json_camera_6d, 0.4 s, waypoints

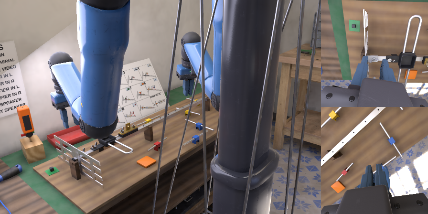R 116 -64 1292, -2 85 52, 95 -14 26, 9. L -324 56 1097, 3 91 42, 80 -27 53, 28. Base. Camera 666, -4 -92 -38
{"right": {"position": [0.116, -0.064, 1.292], "rotation": [-0.300, -0.505, 0.809, 0.954, -0.144, 0.264], "gripper": 0.009}, "left": {"position": [-0.324, 0.056, 1.097], "rotation": [-0.595, -0.321, 0.736, 0.803, -0.270, 0.532], "gripper": 0.028}, "base": [0.000, 0.000, 0.000]}

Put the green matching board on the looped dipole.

{"right": {"position": [0.187, -0.056, 1.317], "rotation": [-0.306, -0.507, 0.806, 0.952, -0.160, 0.261], "gripper": 0.009}, "left": {"position": [-0.363, 0.080, 1.096], "rotation": [-0.980, -0.032, 0.198, 0.195, -0.388, 0.901], "gripper": 0.028}, "base": [0.000, 0.000, 0.000]}
